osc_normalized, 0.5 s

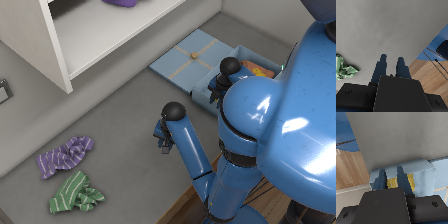R 382 -202 196, 13 0 -99, 99 0 13, 24. L 404 89 198, 14 0 -99, -93 -34 -13, 24. Base. Camera -56 647 1333, 39 -48 -79, -76 -64 1

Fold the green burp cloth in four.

[0.040, 0.039, -0.001, 0.147, 0.010, 0.007, 0.08, 0.049, 0.271, -0.024, -0.047, 0.027, 0.312, -0.06, 0.000, 0.003, 0.001]
